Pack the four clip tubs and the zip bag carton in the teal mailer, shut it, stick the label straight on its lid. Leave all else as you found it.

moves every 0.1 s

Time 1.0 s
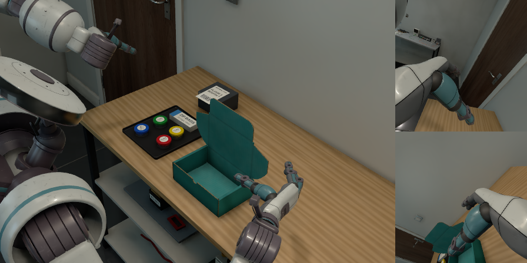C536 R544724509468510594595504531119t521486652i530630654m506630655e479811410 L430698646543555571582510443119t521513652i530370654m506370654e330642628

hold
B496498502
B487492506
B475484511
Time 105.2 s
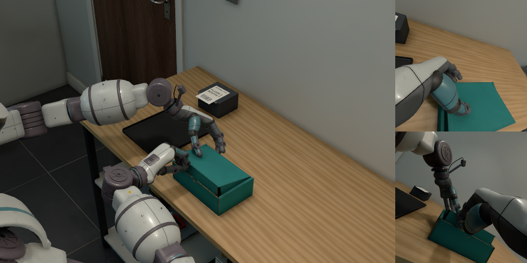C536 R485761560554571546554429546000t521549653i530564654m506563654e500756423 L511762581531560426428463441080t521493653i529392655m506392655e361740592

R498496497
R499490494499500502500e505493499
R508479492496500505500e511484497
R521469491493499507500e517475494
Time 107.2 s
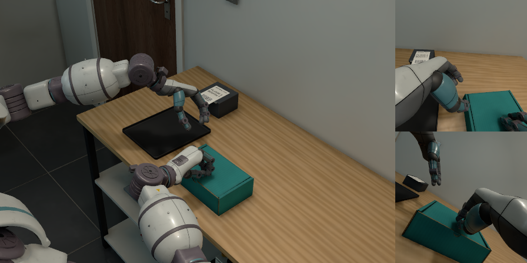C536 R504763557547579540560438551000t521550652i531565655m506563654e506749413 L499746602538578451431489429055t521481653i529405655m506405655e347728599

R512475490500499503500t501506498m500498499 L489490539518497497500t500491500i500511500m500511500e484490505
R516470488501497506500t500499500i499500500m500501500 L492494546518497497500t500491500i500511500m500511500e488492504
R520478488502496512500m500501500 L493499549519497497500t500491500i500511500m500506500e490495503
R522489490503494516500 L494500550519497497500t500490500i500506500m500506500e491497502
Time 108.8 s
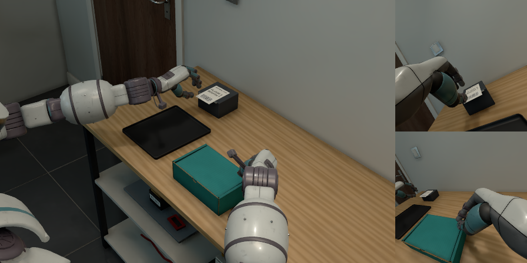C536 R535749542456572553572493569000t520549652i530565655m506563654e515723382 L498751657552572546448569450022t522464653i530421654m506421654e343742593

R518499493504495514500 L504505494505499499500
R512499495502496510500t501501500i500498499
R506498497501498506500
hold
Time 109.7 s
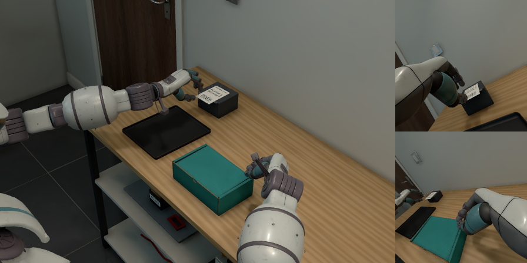C536 R539748540445564553570500572000t520550652i530564654m506563654e515725382 L499754657552571548449571452022t522464653i530421654m506421654e345746591

Ri499498500 L509524507e511507495
L510525508500501500500e512506495
Ri499497499 L510520509
L510513508
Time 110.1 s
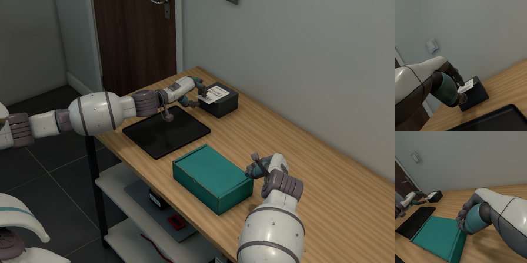C536 R539748540445564553570500572000t520550652i530564655m506563654e515725382 L503764660552571548448571452022t522464653i530421654m506421654e350749589

L510506509
L510501509
L508500509
L507499506
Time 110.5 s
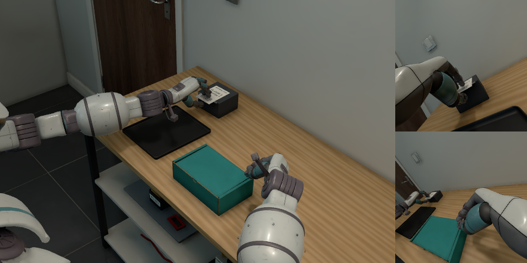C536 R539749540445564553570500572000t520550652i530564655m506563654e515725382 L507765664552571548448571452022t522464653i530421654m506421654e355749588

Ri500498500 L505499504t500497499i500501500m500501500
Lt500494499i500504500m500504500
L500499500t500495500
Ri500498499 L499499499i500504500m500504500
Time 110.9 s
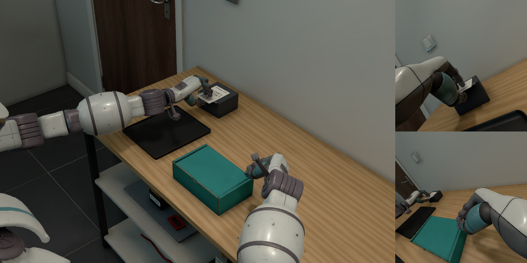C536 R539749540445564553570500572000t520550652i530564655m506563654e515725382 L508765665552571548448571452015t522459653i530424654m506424654e357748588

L498498499t500497500i500504500m500504500
L498498499t500496500i500504500m500504500
L498498499t500496500i500505500m500504500
L498499499t500496500i500505500m500504500
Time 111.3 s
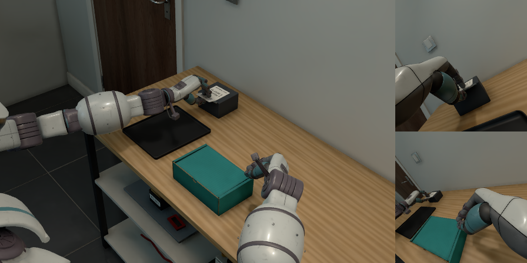C536 R539749540445564553570500572000t520550652i530564655m506563654e515725382 L508764664552571548448571452006t522455653i530429655m506429654e356748588

L498499499t500496500i500505500m500504500
L499499499t499496500i500501500m500505500
L499499499t499495500m500499500
Lt500497499i500504499m500502499
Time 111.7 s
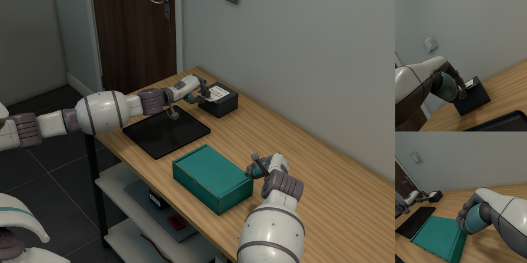C536 R539749540445564553570500572000t520550652i530564655m506563654e515725382 L507763664552571548448571452002t522453654i530430655m505430655e355748588

Lt501491497i500509498m501504498
L500500499t501486494i499513495m501508496
Lt501483494i499514495
Lt501485494
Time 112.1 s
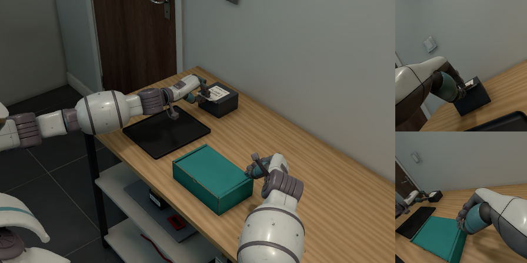C536 R539749540445564553570500572000t520550652i530564655m506563654e515725382 L507763664552570548448571452000t522450653i530432655m506431654e355748588

L499496499m500507497
L499491499
L499482499i499513494
L499475498t502488496e496484510
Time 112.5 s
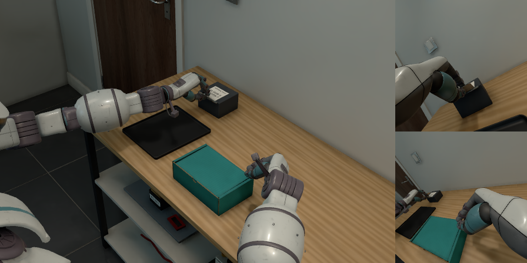C536 R539749540445564553570500572000t520550652i530564655m506563654e515725382 L507760664552570548448571452000t522448652i530433655m506432654e355747589

L498469498
L496466496
L495464490
L494466483
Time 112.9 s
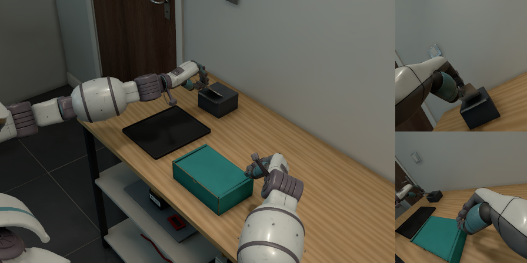C536 R539749540445564553570500572000t520550652i530564655m506563654e515725382 L505746662552570548448571452000t522449652i529433654m506432654e352740593

L496476471501500499500e489497503
L500488459502501498500e491507497
L503498450502501498500e494516493
L505501446502501498500e498520490
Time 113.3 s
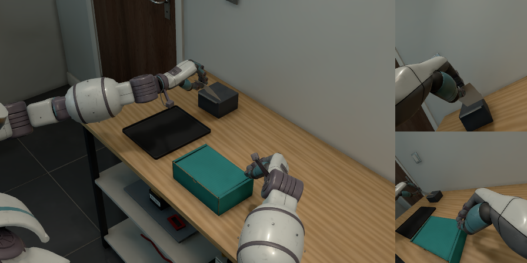C536 R539748540445564553570500572000t520550652i530564655m506563654e515725382 L505739646554568549449573454000t522449652i529433654m506432654e348742593

L505503444502501498500e500521489
L505501444502501497500e502520488
L505503443502501497500e504520487
L505502444502501497500e506520486
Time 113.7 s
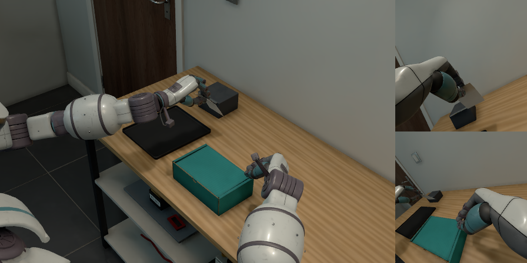C536 R539748540445564553570500572000t520550652i530564655m506563654e515725382 L506740623557565550452576457000t522449652i529433654m506432654e348750588

L505502445502501498500e508520486
L505503444502501498500e510520485
L505503444503501498500e511520484
L505502444503501497500e513519483
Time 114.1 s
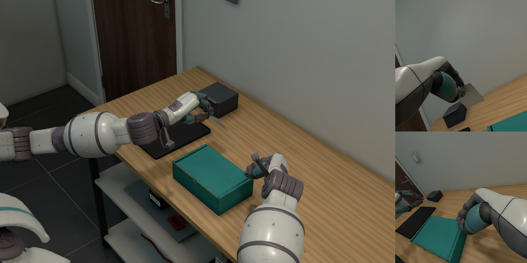C536 R539749540445564553570500572000t520550652i530564655m506563654e515725382 L508741600560561551454579460000t522449652i529433654m506432654e352759582

L505502444502501497500e514519482
L505503444502501498500e515519481
L505503444502501498500e517519479
L504503446502501497500e516519479
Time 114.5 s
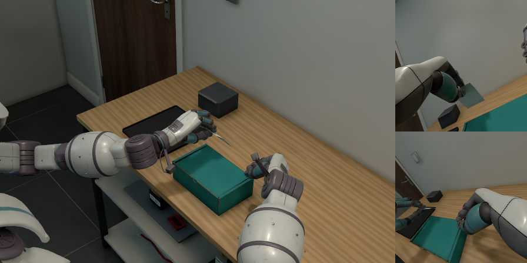C536 R539749540445564553570500572000t520550652i530564655m506563654e515725382 L510741576563557552456582463000t522449652i529433654m506432654e358767574

L502507453503501497500e511518479
L500514463503500497500e504518481
L496521475503500497500e494516484
L492526486503500497500e487515488
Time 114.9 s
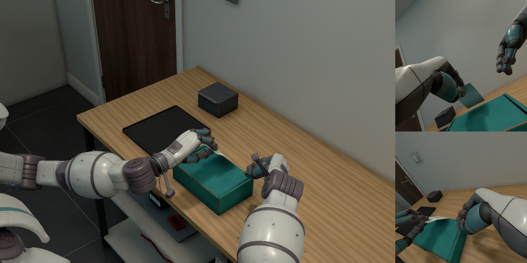C536 R539749540445564553570500572000t520550652i530564655m506563654e515725382 L510746560566552554460585467000t522449652i529433654m506432654e360774566

L490526491e484512491
L490523492e486510493
L491517492e488507495
L492515493
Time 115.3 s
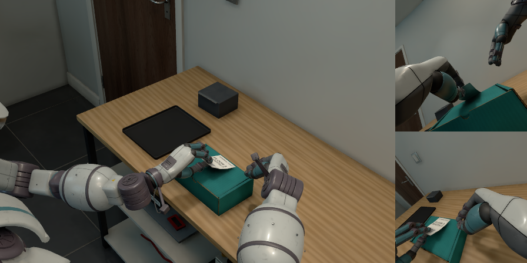C536 R539749540445564553570500572000t520550652i530564655m506563654e515725382 L506755557567550555461586468000t522449652i529433654m506432654e354778563

L494510495
L496507497
hold
hold
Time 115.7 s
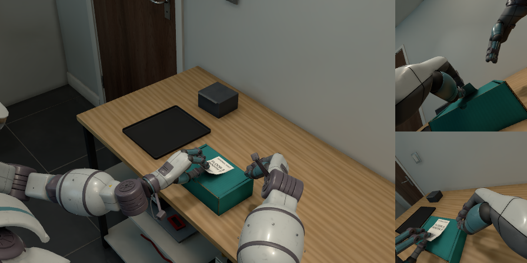C536 R539749540445564553570500572000t520550652i530564655m506563654e515725382 L504758555567550555461586468000t522449652i529433654m506432654e352780561

hold
R495503508
R488506517 L501499501
R480509530 L502499502500499500500
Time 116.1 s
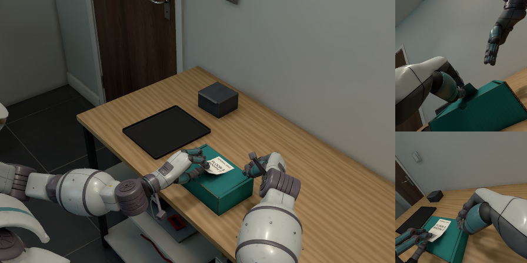C536 R537750543445564553570500572000t520550652i530564655m506563654e515726385 L504758555567550555461586468000t522449652i529433654m506432654e352780561

R475511538500501500500e503505528 L502498502
R470514544e502506534 L501498501500499500500
R470513544 L501498502500499500500
R472513539500501500500
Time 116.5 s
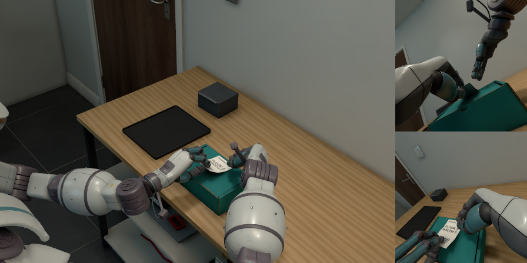C536 R525754560445564554570500571000t520550652i530564655m506563654e515729398 L505757556566550556462586467000t522449652i529433654m506432654e354780561

R476515532
R483514522 Lt501489496i500511496
R489514513500501499500
R495514505e499504503
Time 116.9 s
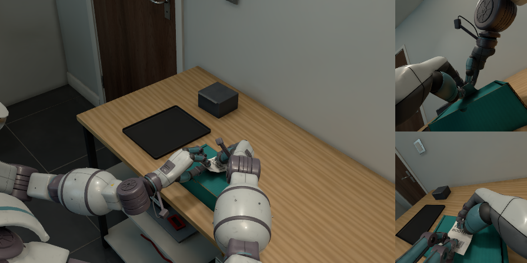C536 R518760570445564554570501571000t520550652i530564655m506563654e514734407 L505757556565550556462586467000t522449652i529433654m506433654e354780561

R498513501
R499513500
R499514500m500502501 Lt501491497i500509497m500504498
R499514499 Lt500497499i500503499m500501499
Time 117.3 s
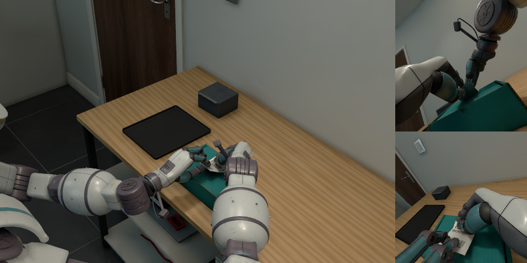C536 R517762571447564555571499570000t521549652i530564655m506560652e514734407 L505757556566550556462586467000t522449652i529433654m506433654e354780561

R499514499499500501500i500498499 Lt500501500i500499500m500499500
hold
Lt500501500i500499500m500499500
Li500499500m500498500
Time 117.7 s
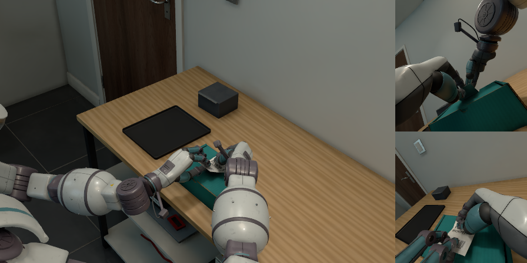C536 R517762571446564555571499570000t521549652i530564655m506560651e514734407 L505757556566550556462587467000t521451652i529432655m505432654e354780561

Lt500503500i500497500m500496500
Lt500507500i500494500m500494500
Lt500509500i500494500
Lt500508500
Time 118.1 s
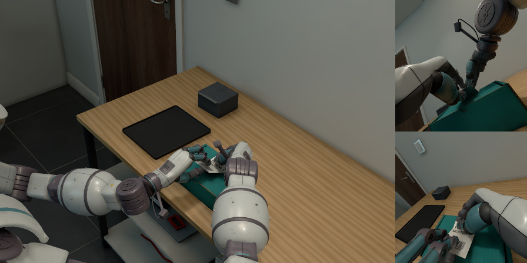C536 R517762571446564555571499570000t521549652i530564655m506560651e514734407 L505757556566550556462587467010t521457653i529427654m505426654e354780561

Lt500506500
hold
Li501499500
Lt500500501m500499501
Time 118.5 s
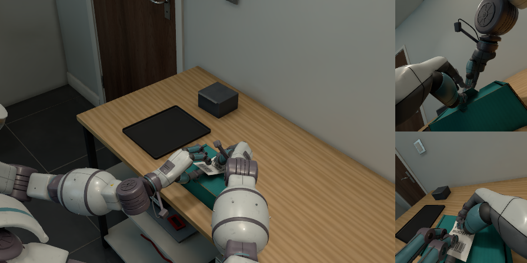C536 R517762571446564555571499570000t521549652i530564655m506560651e514734407 L505757556566550556462587467017t521463653i529425654m505425654e354780561

Lt500499501
Lt500498500
Lt500497500
L502502501
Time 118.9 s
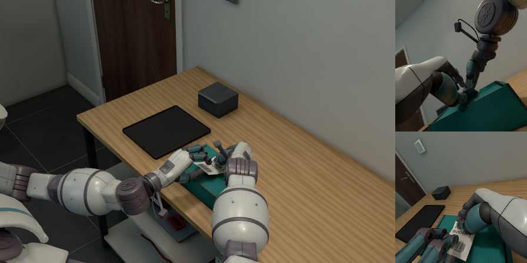C536 R517762571446564555571499570000t521549652i530564655m506561651e514734407 L505757556566550556462587467017t521462653i530425654m505424655e354780561

L502503502t500498500
Lt500498500
hold
hold
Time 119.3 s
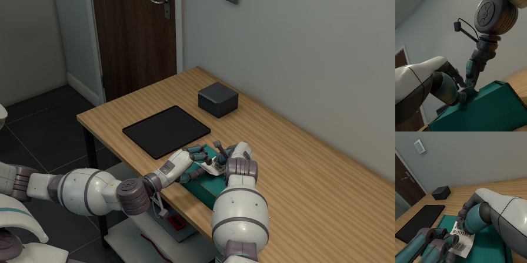C536 R517762571446564555571499570000t521549652i530564655m506561651e514734407 L505757556566550556462587467014t522459653i530425654m505424655e354780561

L503501502497500504500
R500512499 L503500503493499508500e509494504
L504499503490499512500
R499511499 L504500503488500514500t499501500
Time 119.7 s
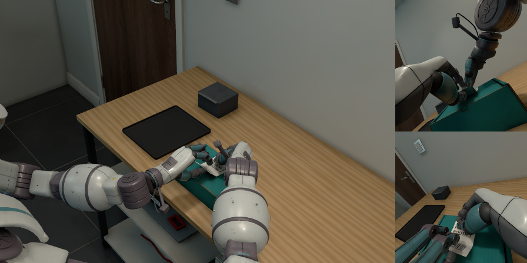C536 R517762571446564555571499570000t521549652i530564655m506561651e514734407 L505758557560561552454580460014t522459653i530424654m505424655e357778562

R499510499 L504500503488500515500e518488508
L502500502488500514500e518487508
L499499499490500512500
L495500496492500510500
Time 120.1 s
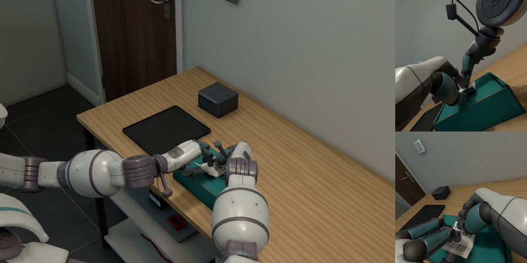C536 R517762571446564555571499570000t521549652i530564655m506560651e514734407 L505759556546579541440562449015t522460654i530424654m505424655e364774565

R500509499 L492499493494500507500
L490498492496500505500
L489498490
L489498490
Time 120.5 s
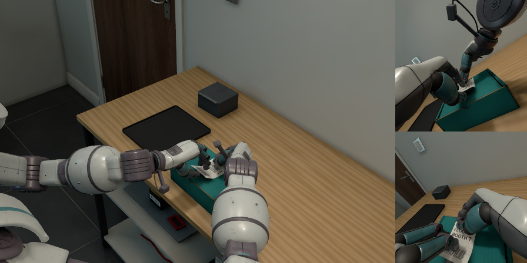C536 R517762570446564554571500570000t521548653i530564654m507556649e514734407 L501758553541584536436554446015t521460653i530424654m505424655e365774564

R501508500 L494501495
L499502499500500500500
hold
Rt501503499
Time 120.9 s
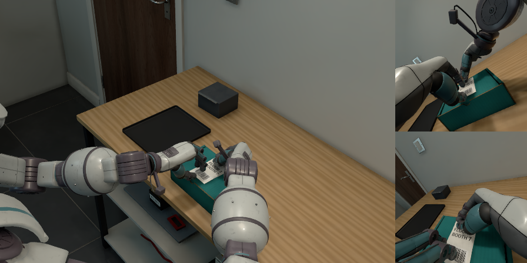C536 R517762570446564554571500570000t521548653i530564654m507556649e514734407 L499758551541584536436554446015t521460653i530424654m505424655e364775564

R501507500m499507504
R500503497m499507504 L500498501500501499500
R499497492500501500500 L499495500501501498500e496497506
R502493481m499506504 L498491501502502497500
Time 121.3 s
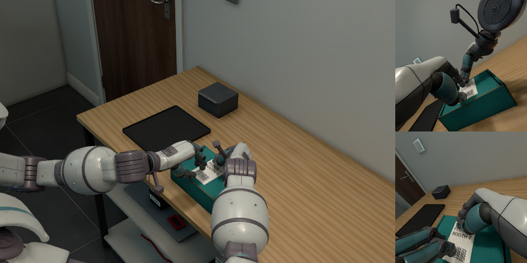C536 R516761568446564555572500570000t521549652i530564654m506562653e514734406 L499757552543583536436556447015t521460653i530424654m505424655e363774565

R508490469 L501489502503503496500
R515491459 L512491511504502494500
R519497456500500500500e500489460 L525496521505501493500
R517506466e499492469 L536500529506501492500
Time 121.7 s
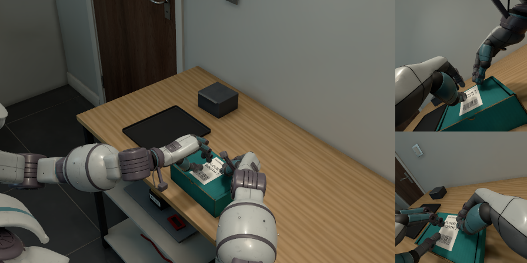C536 R523759552447565555572500569000t521549652i530564654m505564654e514731391 L506753557550577540440564452015t521460653i530424654m505424655e363773567

R512511479 L540502532506501492500
R505513491 L535507529505500493500e511497499
R503509496m501500500 L528512523503500495500e509498499
R501507498 L518515514
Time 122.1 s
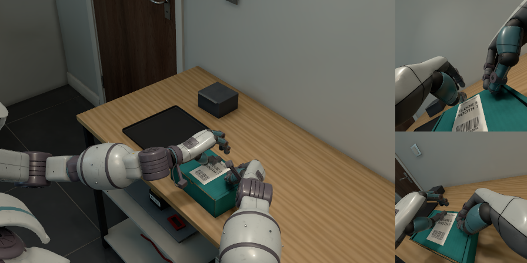C536 R525762549447564556572499570000t521549652i530564654m506563653e514730386 L520756569556570544445571456015t521460653i530424654m505424655e367771567

L510515508
L505512504
L502509502
L501507500
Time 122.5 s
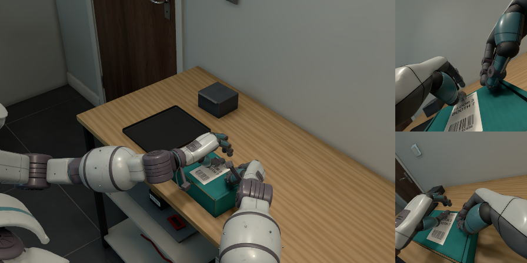C536 R525762548447564556572499570000t521549652i530564654m507563653e513730386 L522759570557570544446572457012t521457653i530424654m505424655e368772565

Lt501502501
Lt501504501
L501504501
Lt501506501
Rt501502500 L498505499
L495506496t501507502
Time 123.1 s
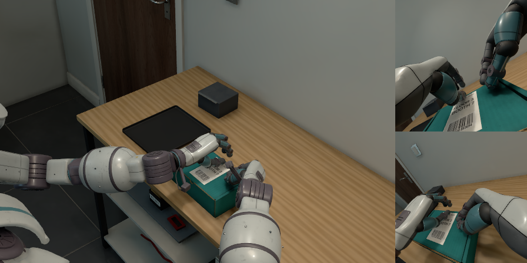C536 R525762548447564556572499570000t521549652i530564654m507563653e513730386 L521760570557569544446572457010t522455652i530424654m505424655e367772565

L490506491t500508502
L486505488t500510503e489505499
L484504487t499512503e488504500
L484504486t499513503e488505499
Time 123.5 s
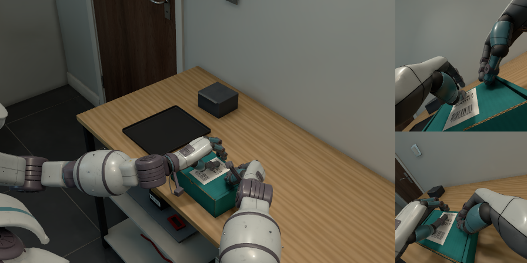C536 R525762548447564556572499570000t521549653i530564655m507563653e513730386 L516760565557569544446572457010t522455652i530424654m505424655e363774565

L484505486t499513503e488506498
L483505486t499513503e488506498
L483505486t498514503e488505498
L483505486t498514502
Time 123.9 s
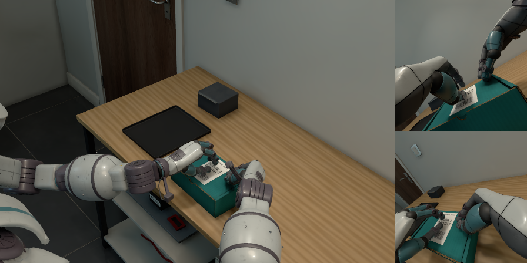C536 R525762548447564556572499570000t521549653i530564655m507563653e513731386 L510760560557569544446572457011t522456653i530424654m505424655e358776564

L484505487t498515502
L484505488t498515502
L484505497500500501500t498515502
L486505508t498515503e483497508
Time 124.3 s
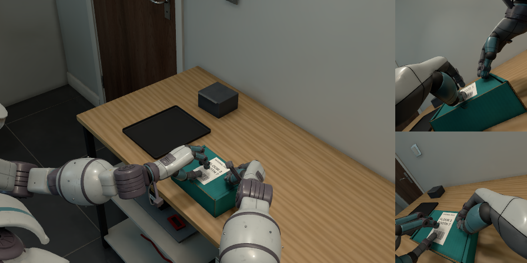C536 R525762548447564556572499570000t521549653i530564655m507563653e513730386 L502760556557569544446573457013t522458653i530424654m505424655e354778563

L493505518
L503505522
L514506524t495513502
Rm499499500 L522507524t495512502e513493505
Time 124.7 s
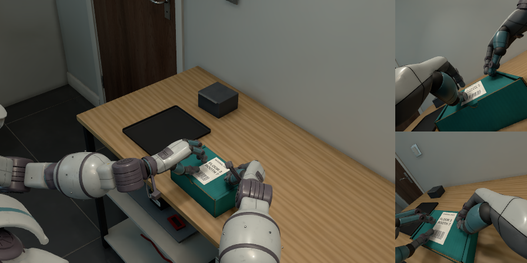C536 R525762548447564556572499570000t521549653i530564655m507564654e513731386 L502759563557569544446572457016t523461654i530424654m505424655e351776566

L527507523t495512501e516492504
L527507523e517493503
L527508522t497511502e517494502
Rt501501499 L527508520t499510502e517495501
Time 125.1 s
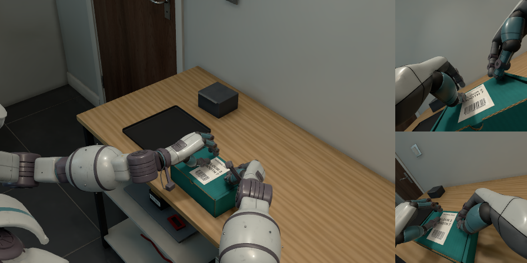C536 R525762548447564556572499570000t521549653i530564655m506563654e514731386 L512759571557569544446572457015t519460653i530424654m505424655e359772568

L526508512e519497497
L525509502e520500493
L524509489t502511502e521503489
L522509481e521505486
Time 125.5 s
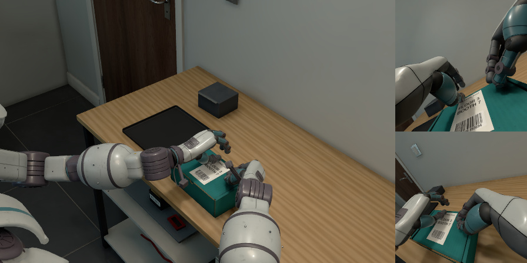C536 R525762548447564556572499570000t521549652i530564654m506563653e514730386 L521759572557569545446572457014t516459653i530424654m505424655e367771567

Rt501502500 L516508476t506511503e517507485
L507507476t507512503e509508487
L494507477t507513503e498509491
L483507479t506514503e488509494
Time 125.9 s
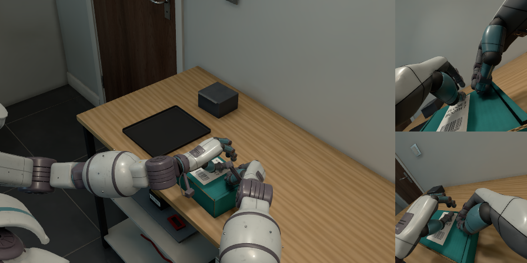C536 R525762548447564555572499570000t521549653i530564654m506561652e514730386 L523759563557569545446572457012t521457653i530424654m505424655e371774562

L477507480t504514503e484510496
L476507480t502515503e483510496
L476507480e484510496
L477507480t498516502e484508496
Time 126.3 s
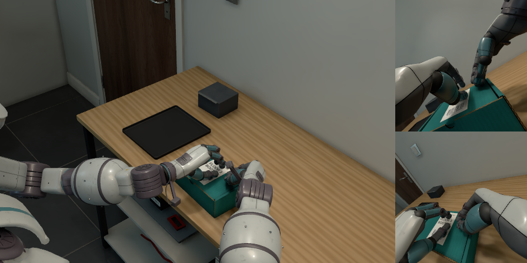C536 R525762548447564555572499570000t521549653i530564654m506561652e514730386 L514760555557569544446573457013t526458653i530424654m505424655e364777561

L479507482e486507496
L482506486t496516502
L490506492
Lt496515502
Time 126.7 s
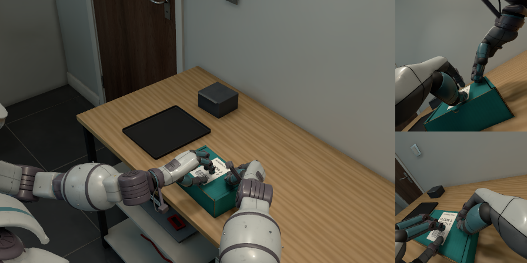C536 R525762548447564555572499570000t521549653i530564654m506561653e513730386 L506760549558569544446573457014t524459653i530424654m505424655e360780560

L500506499t496516502
L500506500t496515502
R501505500 L500505500t495515503
R501501500 L500501501
